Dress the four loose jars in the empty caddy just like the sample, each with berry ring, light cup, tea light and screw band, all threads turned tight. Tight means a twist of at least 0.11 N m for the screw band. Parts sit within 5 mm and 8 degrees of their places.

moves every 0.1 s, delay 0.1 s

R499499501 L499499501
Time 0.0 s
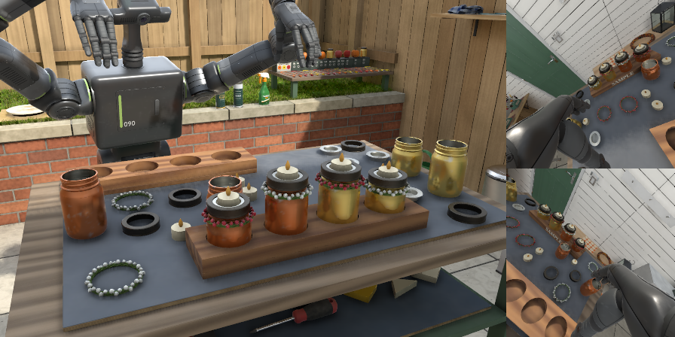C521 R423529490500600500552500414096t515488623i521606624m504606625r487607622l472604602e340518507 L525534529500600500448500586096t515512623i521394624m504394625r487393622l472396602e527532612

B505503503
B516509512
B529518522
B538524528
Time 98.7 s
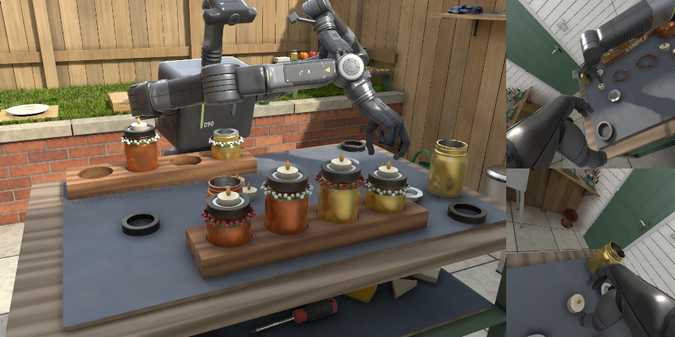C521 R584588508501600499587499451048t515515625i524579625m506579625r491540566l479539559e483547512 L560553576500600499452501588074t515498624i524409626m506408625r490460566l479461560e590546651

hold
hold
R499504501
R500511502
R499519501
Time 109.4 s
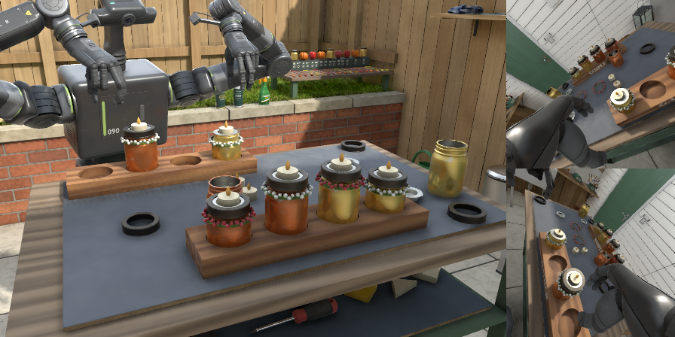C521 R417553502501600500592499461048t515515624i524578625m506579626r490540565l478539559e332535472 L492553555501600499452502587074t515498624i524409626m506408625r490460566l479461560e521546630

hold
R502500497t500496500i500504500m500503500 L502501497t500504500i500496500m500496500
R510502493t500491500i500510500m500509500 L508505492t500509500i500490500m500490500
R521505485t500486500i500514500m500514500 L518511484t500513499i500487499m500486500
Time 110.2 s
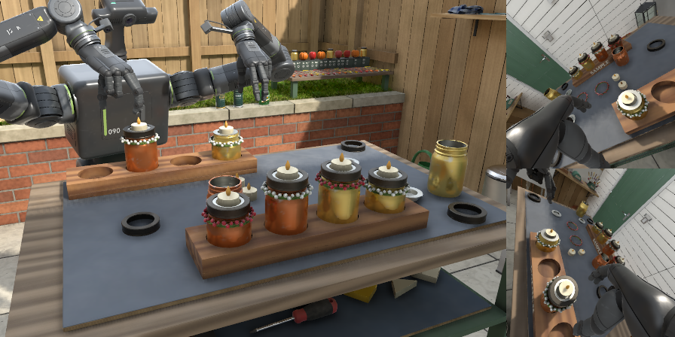C521 R429557493501600500592500461087t515495624i523596626m506598626r490540565l478539559e340538469 L502560545500600499452501588096t515512623i524395625m506394626r490460566l479461560e523550628

R541510468i500503500 L536522466
R541510469499499499500 L536521466
R541511468 L536522466
R542511467 L536522465
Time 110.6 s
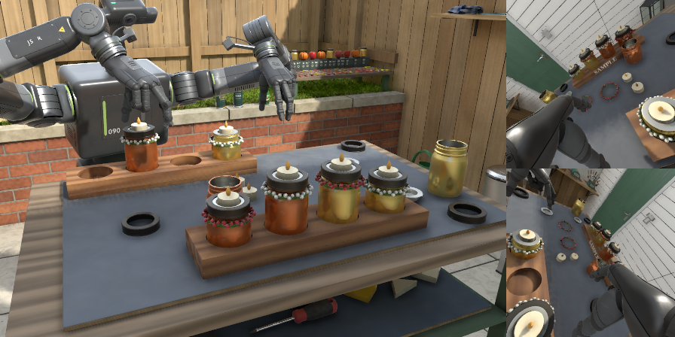C521 R446561480500600500593500462096t515491624i523602625m506602625r490540565l478539559e352540467 L517569531500600499452501588096t515512623i524395624m506394625r490460566l479461560e525554622

R542511468e533505500 L536522465
R541511468500499499500 L536522465
R541509468 L535521465e501505473
R541510468 L535521465e500505470
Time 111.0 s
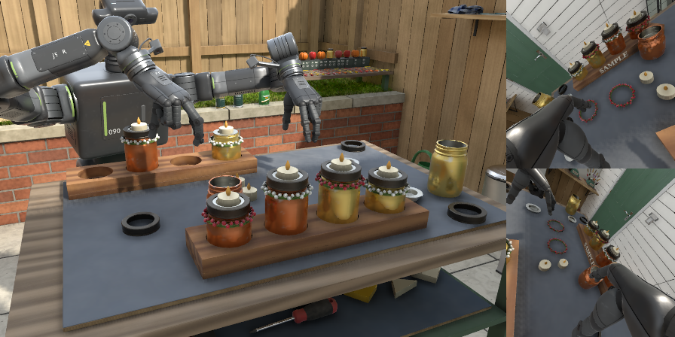C521 R464566466500600500593500463095t515492624i523602626m506602625r490540565l478539559e366542466 L533579517500600499452501588096t515512623i524395624m506394625r490460566l479461560e526558613

R540509468499500499500 L535521466e499507468
R537510470 L533520468e497507469
R533507474 L528516471
R523504482499499499500 L519511479
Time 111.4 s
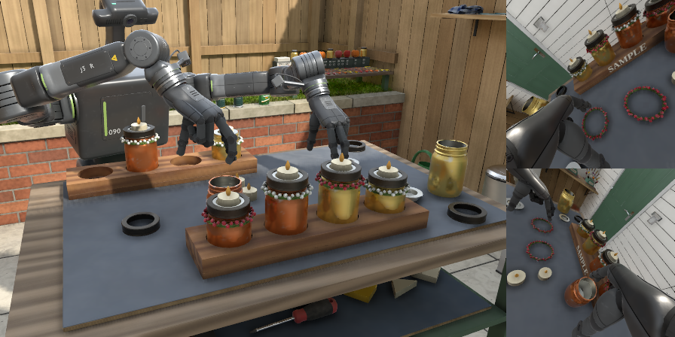C521 R481571453500600500593500464095t515492624i523602626m506602625r490540565l478539559e383545470 L548589503500600499452500588096t515512623i524395624m506394625r490460566l479461560e526560600

R514502489 L511507487
L505500494
L500498498
R498498500
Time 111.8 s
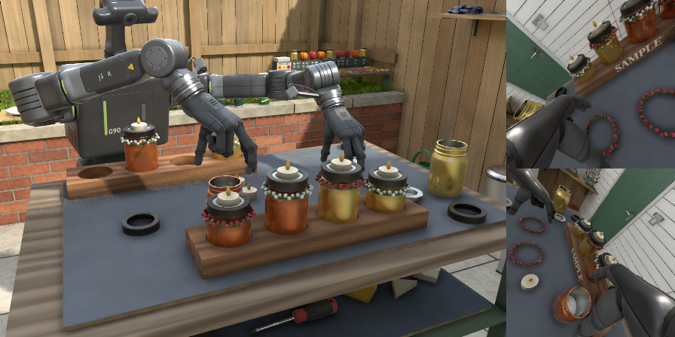C521 R488573447501600500594499465095t515492624i523602626m506602625r490540565l478539559e391547473 L554592496500600499452501588096t515512623i524395624m506394625r490460566l479461560e525561593

hold
hold
hold
hold
Ri500501500
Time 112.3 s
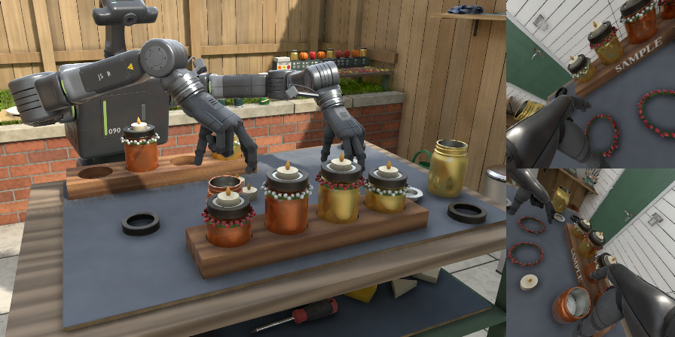C521 R488573447501600500593499464095t515492624i523602626m506602625r490540565l478539559e391547473 L554592496501600499452502588096t515512623i524395624m506394625r490460566l479461560e525561593

Rt500499500m499501501r499500503l501500501
Rt500498499i499503499m499502500r499502526l501498514
Rt500497499i498504499m498503500r497527551l499510538
Rm498503500r497556550l494540546
Rr498557528l490562528
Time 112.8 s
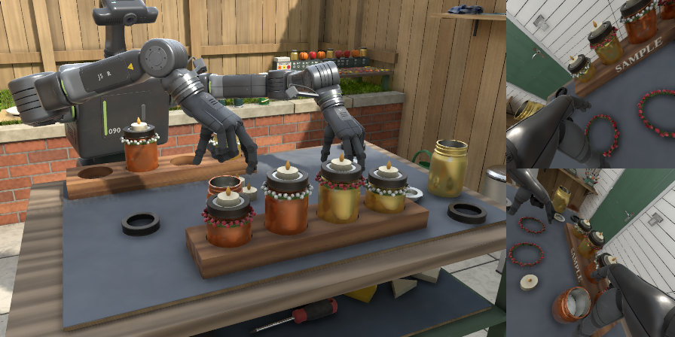C521 R488573447501600500593499464096t515489623i522604625m505605625r488551607l479541588e391547473 L554592496501600499452502588096t515512623i524395624m506394625r490460566l479461560e525561593

Rr500537506l492551506
Rt500499500r501519498l499524496
Rl502508496
Rl502506497
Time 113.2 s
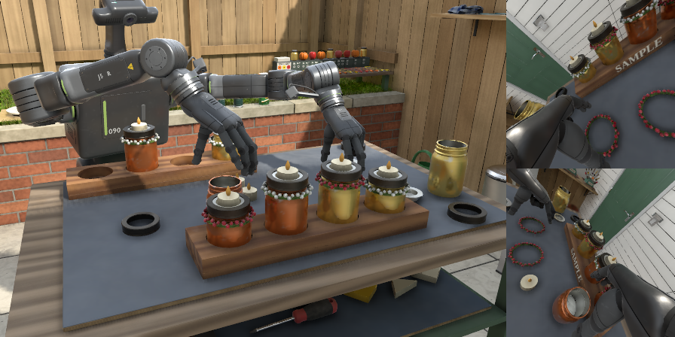C521 R488573447501600500593499464096t515488623i521604625m504606625r488604622l471599605e391547473 L554592496501600499452502588096t515512623i524395624m506394625r490460566l479461560e525561593

R498502501t500501500i499500500r500498500l500502499 L499501500
R499508501t500507502i500496501m500496500 L500504500
R499516501t500503501i500499500 L501509500
R499524501 L502513499
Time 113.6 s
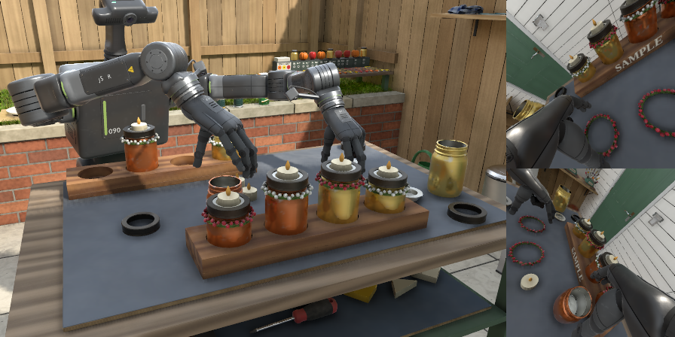C521 R488575447501600499593499464096t515491624i521601626m504604625r488603622l472601604e391547473 L554594496501600499452502588096t515512623i524395624m506394625r490460566l479461560e525562593

R499529501 L502515499
R498530501 L501514500
R498524501 L499511501
R498517500 L499507501
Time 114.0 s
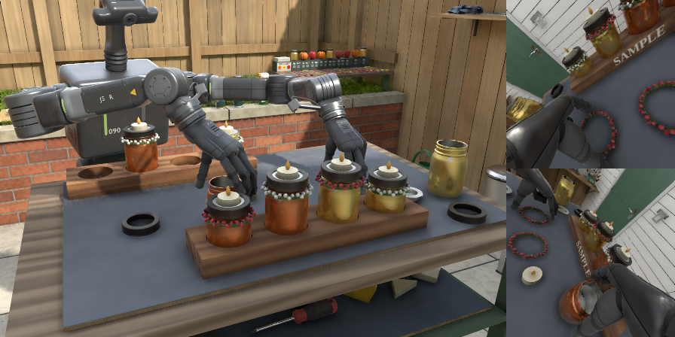C521 R488587448501600500593499464096t515491624i521603625m504602625r488603622l472601604e389554470 L556600496500600499452501588096t515512623i524395624m506394625r490460566l479461560e525565593

R499509501 L498504500
hold
hold
hold
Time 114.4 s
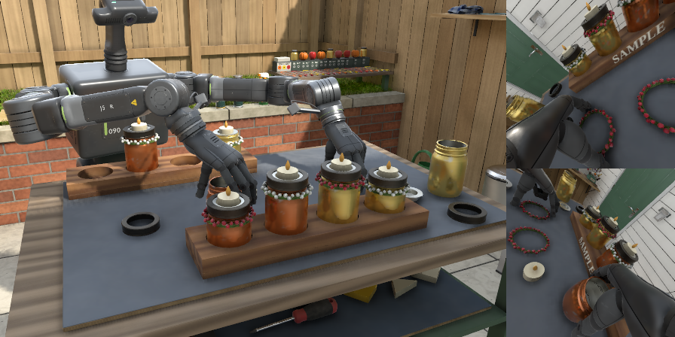C521 R488591448501600500593499464096t515491624i521603625m504602625r488603622l472601604e388556470 L556602496501600498452502587096t515512623i524395624m506394625r490460566l479461560e525566594

hold
Rt500503500i500495500m500497500r500497500l500498501 Lm501500500
Rt500505500i500493500m500495500r500495500l501496502
Rt500505500i500494500m500495500
Rt500505500i500494500m500495500r500495500
Rt500505500i500494500m500495500r500495500l500497502
Rt500505500i500494500m500495500r500495500l500496502
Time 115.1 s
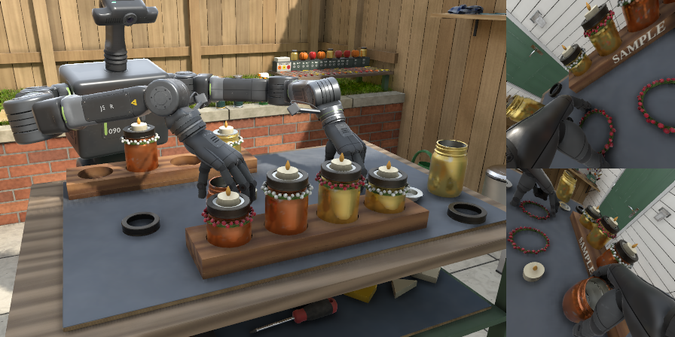C521 R488591448501600500593499464083t515497624i521595625m504597625r488598622l472598606e389556470 L556602496501600498451502587096t515512623i524395624m506394625r490460566l479461560e525566594

Rt500505500i500499500m500495500r500495500
Rt500505500m500495500r500495500l500498501
Rt500499500m500495500r500495500l500496501
Rt500501500i500498500m500499500r500494500l500494502
